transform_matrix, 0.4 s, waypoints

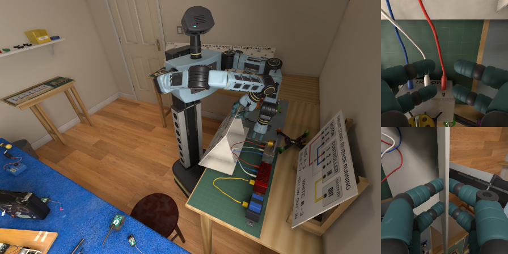R 371 5 249, -50 -26 -83, -73 -38 56, 0, tips 19 -6 130, 19 6 130, -19 6 130, -19 -6 130. L 460 100 70, -10 -6 -99, -45 89 0, 19, tips 19 18 109, 19 -17 108, -19 -17 108, -19 17 108. Base. Camera 888 -617 800, -66 42 -62, 59 80 -8
right matrix: 0.460 -0.734 -0.500 0.371 -0.888 -0.379 -0.260 0.005 0.002 0.563 -0.826 0.249; gripper: 0.000; thumb: 0.019 -0.006 0.130; index: 0.019 0.006 0.130; middle: -0.019 0.006 0.130; ring: -0.019 -0.006 0.130
left matrix: -0.887 -0.450 -0.102 0.460 -0.447 0.893 -0.056 0.100 0.117 -0.004 -0.993 0.070; gripper: 0.019; thumb: 0.019 0.018 0.109; index: 0.019 -0.017 0.108; middle: -0.019 -0.017 0.108; ring: -0.019 0.017 0.108
base: 0.000 0.000 0.000

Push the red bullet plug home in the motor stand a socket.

right matrix: 0.460 -0.733 -0.502 0.371 -0.888 -0.378 -0.262 0.005 0.002 0.566 -0.824 0.250; thumb: 0.019 0.022 0.111; index: 0.019 -0.036 0.088; middle: -0.019 -0.035 0.091; ring: -0.019 0.033 0.096
left matrix: -0.901 -0.425 -0.089 0.462 -0.422 0.905 -0.048 0.102 0.101 -0.005 -0.995 0.069; gripper: 0.018; thumb: 0.019 0.017 0.109; index: 0.019 -0.017 0.109; middle: -0.019 -0.017 0.109; ring: -0.019 0.017 0.109
